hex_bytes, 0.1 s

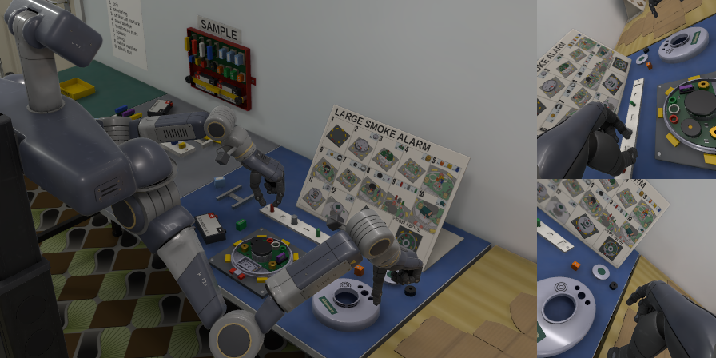R 242 958 1110, 0 100 0, 69 0 72, 48, tips 15 3 125, 15 90 126, 6 43 74, -10 40 66, -21 39 60. L -6 988 1474, 3 100 -1, -98 4 19, 5, tips 15 -33 124, 15 -63 125, 6 -43 74, -9 -40 66, -21 -39 59. Base. Camera 1070, 0 53 85, 100 1 0

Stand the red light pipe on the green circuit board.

8008008008008008007ED80080080080080080080080080080080080080080080071380F8367F280883CFF880F7B97F68108467FC80080D7E980D8007EF7F98007EA800800800
